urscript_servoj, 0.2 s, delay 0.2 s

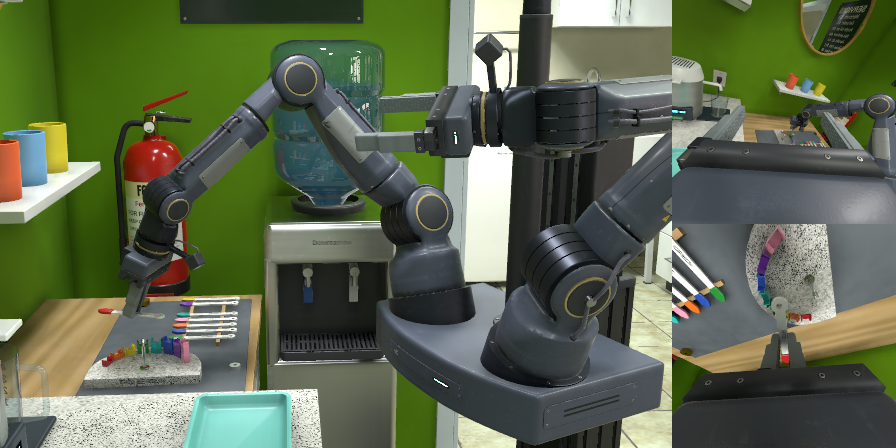R joints 1 37 -12 89 -39 37 56, 572 -358 122, 28 -24 -93, 65 76 -1, 11. L joints -13 -31 -13 124 60 43 107, 356 160 500, 69 -72 -7, -67 -68 29, 110. Torso joints 501. Base. Camera 835 985 600, -44 -87 -24, -89 45 0
servoj([0.0224, 0.6490, -0.2162, 1.5558, -0.6801, 0.6402, 0.9709]) # right
rq_move(230) # right
servoj([-0.2308, -0.5465, -0.2315, 2.1689, 1.0476, 0.7430, 1.8732]) # left
rq_move(0) # left
set_torso([0.501])
set_base([0.000, 0.000, 0.0000])

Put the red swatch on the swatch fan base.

servoj([-0.0385, 0.7554, -0.2146, 1.4363, -0.6631, 0.6861, 1.0387]) # right
rq_move(254) # right
servoj([-0.2310, -0.5475, -0.2320, 2.1692, 1.0473, 0.7444, 1.8733]) # left
set_base([0.000, 0.000, 0.0002])
